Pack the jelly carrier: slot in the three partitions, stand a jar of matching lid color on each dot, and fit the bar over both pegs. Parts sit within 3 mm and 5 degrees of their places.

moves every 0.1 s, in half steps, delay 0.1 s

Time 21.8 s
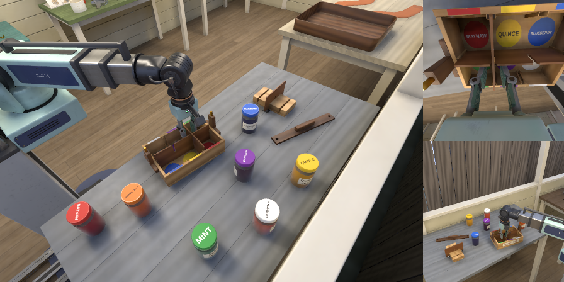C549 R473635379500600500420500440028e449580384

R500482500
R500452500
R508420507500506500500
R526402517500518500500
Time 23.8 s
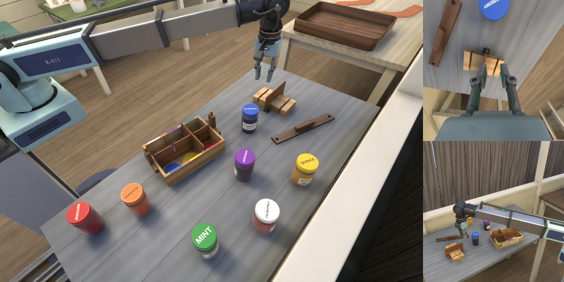C549 R543614424500600500412500548028e519561423

R592542559500542500500
R573556546500534500500
R546552531501522498500
R523532514
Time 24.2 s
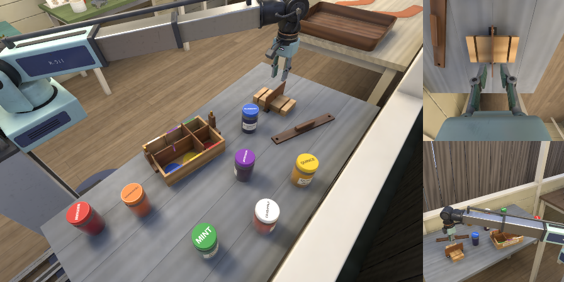C549 R557623433499600499425500566028e533568431

hold
R500502500
hold
hold
R498524499
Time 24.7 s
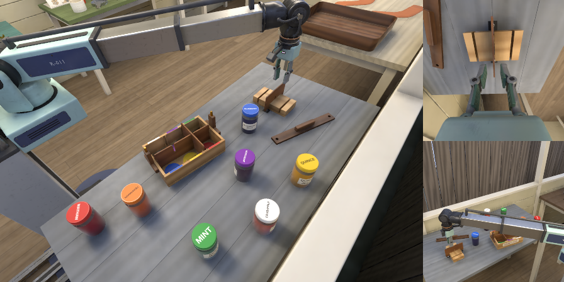C549 R558624434500600500426500567028e533569431

R498550499
R498562499501500503500
R500556500
R500536500
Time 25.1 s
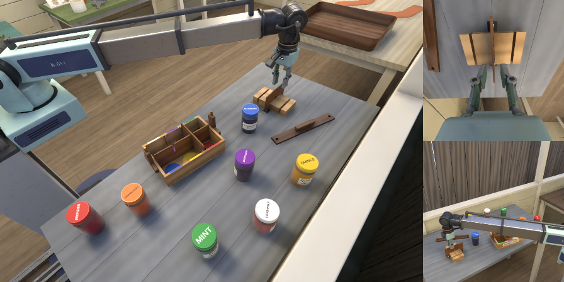C549 R558632434500600500426500567028e533578431

hold
hold
hold
R500500500500500500472
hold
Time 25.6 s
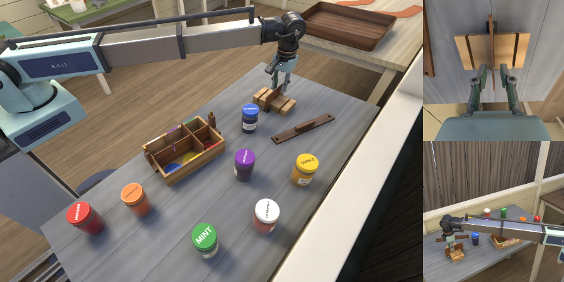C549 R558635434499600500426499567028e533579431

hold
hold
hold
hold
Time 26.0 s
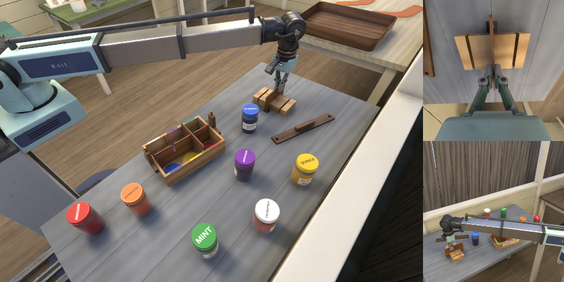C549 R558635434499600500426499567003e533579431

R500496500
R500476500
R500450500
R495420496500492500500
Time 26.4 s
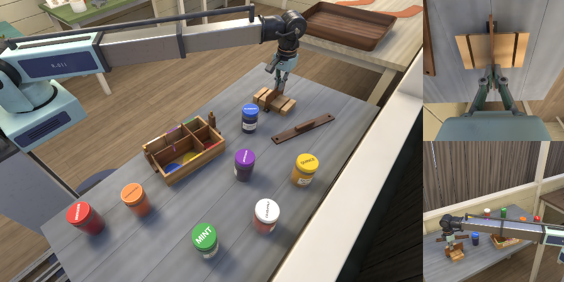C549 R558632434499600500426499567003e533576431

R486398491500484500500
R467390478500474500500
R449394465500466500500
R428412452500462500500
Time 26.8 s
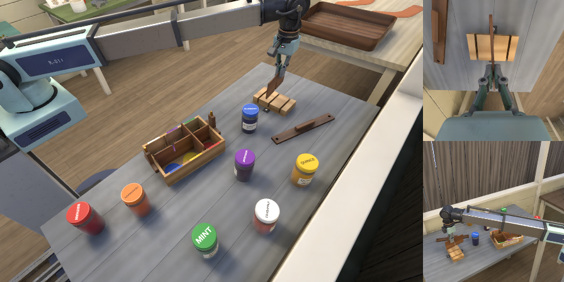C549 R553613430500600500417499556003e529560428

R414430443500460500500
R403448437500458500500
R398462433500458500500
R396474432500458500500
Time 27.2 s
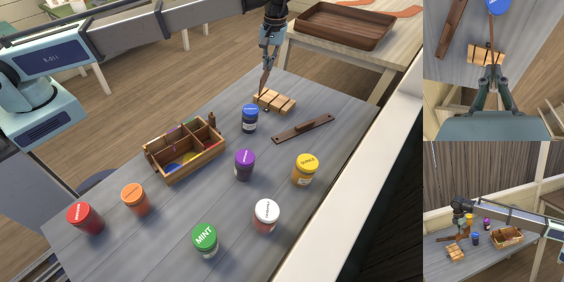C549 R537603420500600500406500533003e512551418

R395482430500460500500
R393488429499460502500
R393494429499460502500
R393500429497460501500
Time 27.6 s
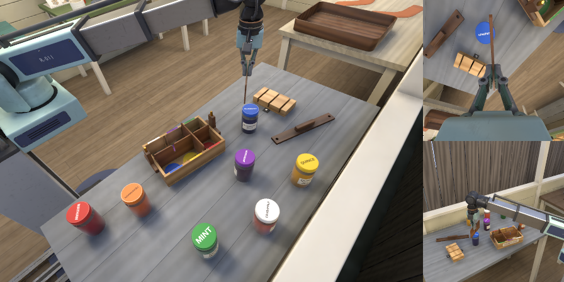C549 R518600407500600501400500509003e493549407

R393500429500460500500
R393500429500458500500
R393500429500458500500
R393500429500458500500
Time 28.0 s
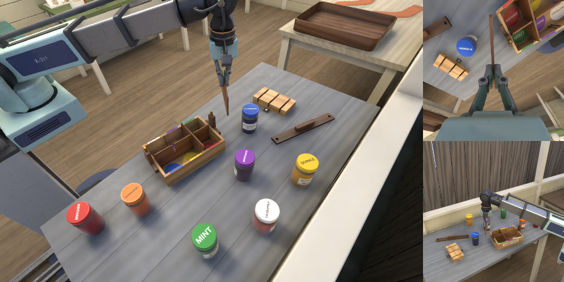C549 R499600394500600501401500483003e474549396

R393500429499460502500
R393500429497460501500
R393502429497460501500
R391504430500460500500
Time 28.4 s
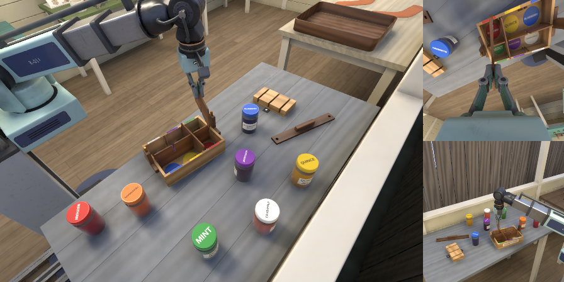C549 R479600381500600500409500459003e456550386

R395506432500460500500
R405508438500468500500
R421510447499478502500
R449508465499488502500
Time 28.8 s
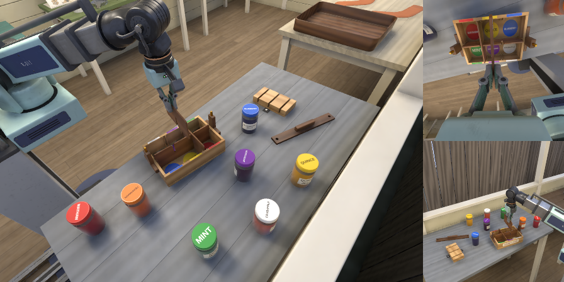C549 R462602370500600501419501441003e439552377

hold
hold
hold
R500528500
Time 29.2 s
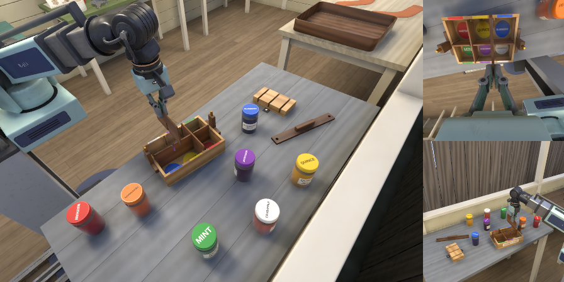C549 R459602368500600500420500440003e437553375

R498558499
R498578499498500499500
R500576500
R500566500
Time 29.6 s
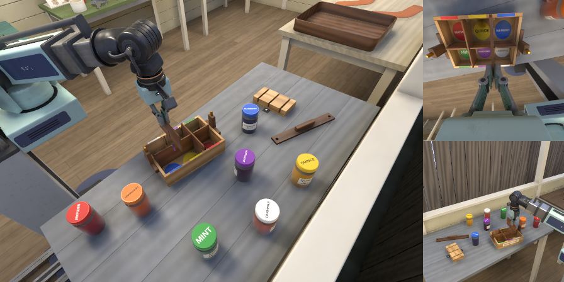C549 R459614368500600500420499440003e436562376

R500554500
R500548500
R500548500
R500556500
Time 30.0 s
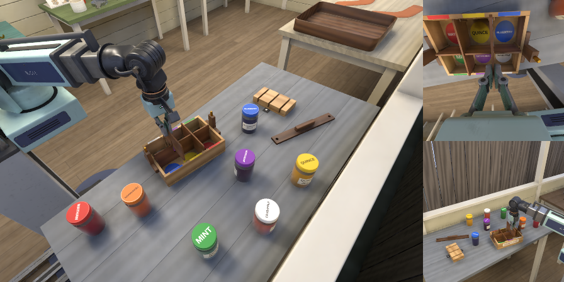C549 R459623368500600499420499440003e436570376

R500562500
R500558500
R500546500
R499528502
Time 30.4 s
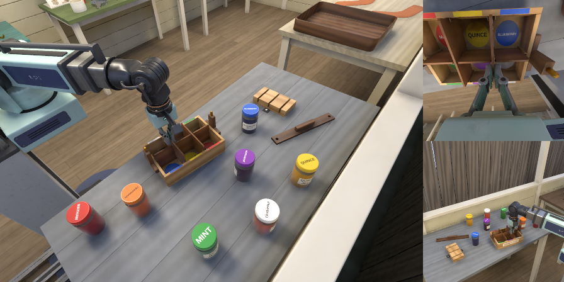C549 R459634368500600499420499440003e435578376

hold
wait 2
R500500500500500500540
R500500500500500500540
R500500500500500500540
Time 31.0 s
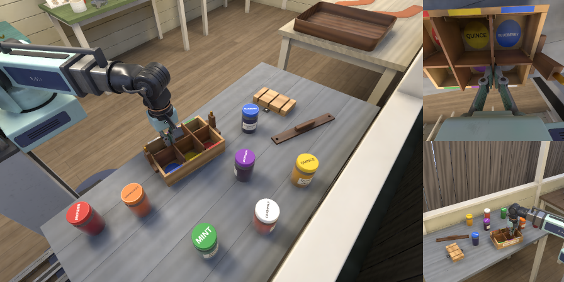C549 R459635368500600499420500440003e435580376

R500500500500500500540
R500500500500500500540
R500500500500500500535
hold
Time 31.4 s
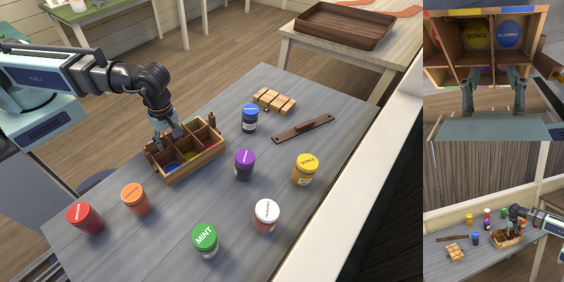C549 R459635368500600499420500440061e435580376

hold
R500496500
R500470500
R505442498500502500500
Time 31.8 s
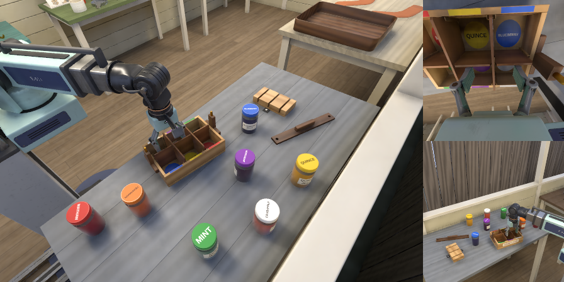C549 R459634368500600499420499440078e435578376

R532428486500508500500
R566434474500514500500
R595452463500520500500
R609468460500522500500
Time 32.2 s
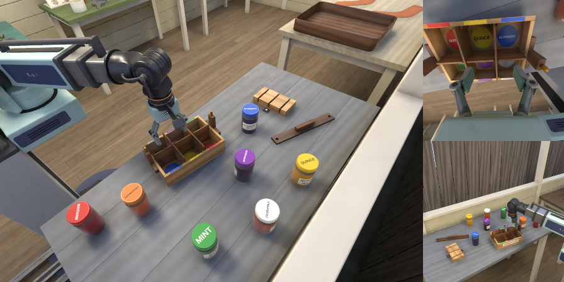C549 R466623365500600499417500444078e445569373

R614482457500522500500
R617488456500522500500
R617494456500524500500
R617496456501524498500
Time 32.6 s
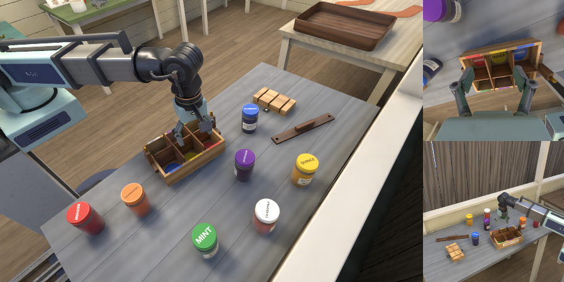C549 R486619358500600500410499456078e466566365

R617498456501524498500
R615498455501522498500
R605500460500520500500
R590500466500514500500
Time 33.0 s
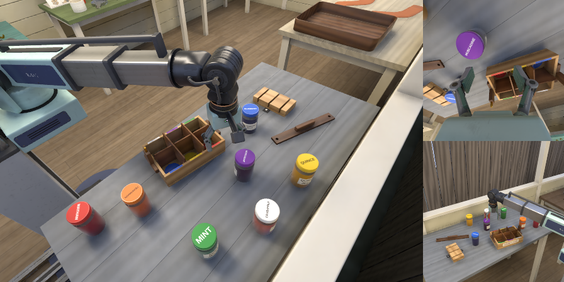C549 R507619350500600500405500470078e486565357

R558500480500508500500
R527500490
hold
hold
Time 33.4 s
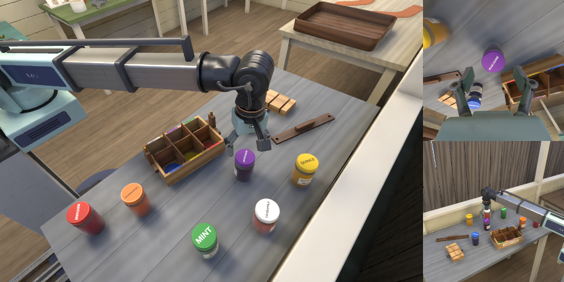C549 R517619346499600500403500475078e494565354

hold
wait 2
R500526500
R498552499
R498566499500502500500
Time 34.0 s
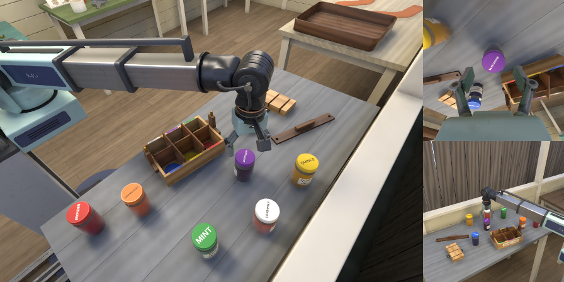C549 R517621346500600500403500474078e493569354

R500558500
R499538502
hold
hold
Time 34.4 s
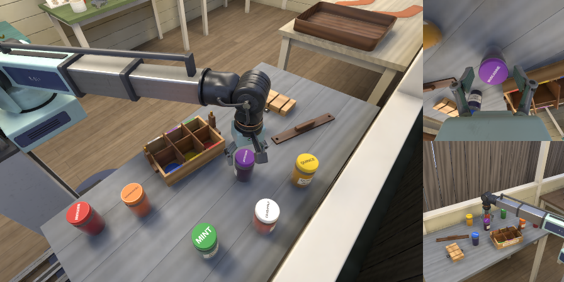C549 R516631346500600500403500475078e493575354

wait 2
R500500500500500500460
R500500500500500500460
R500500500500500500460
R500500500500500500460
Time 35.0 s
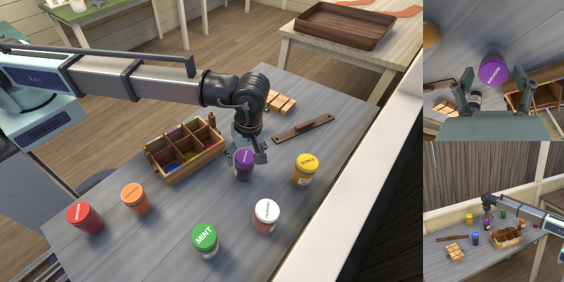C549 R516631346500600500403500475068e493575355

R500500500500500500460
R501500498500500500490
R501486498500500500490
R500462500500500500490
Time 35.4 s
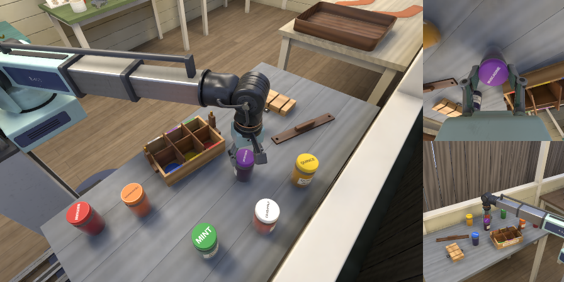C549 R516631346500600500403500475055e493575354

R494428504500504500500
R484400509500510500500
R469386517500516500500
R453386526500518500500
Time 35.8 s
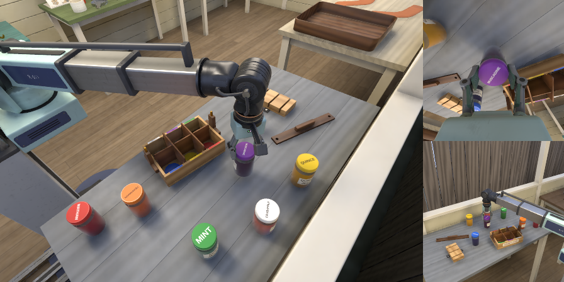C549 R515618347500600500402500479055e491562356

R434400537500520500500
R420416546500520500500
R408434553500520500500
R399450558500518500500
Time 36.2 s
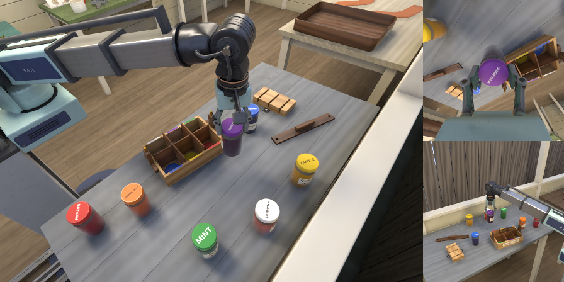C549 R503601354500600500400500491055e478548363

R396464561500518500500
R394474563500518500500
R392482562500520500500
R390490561500520500500
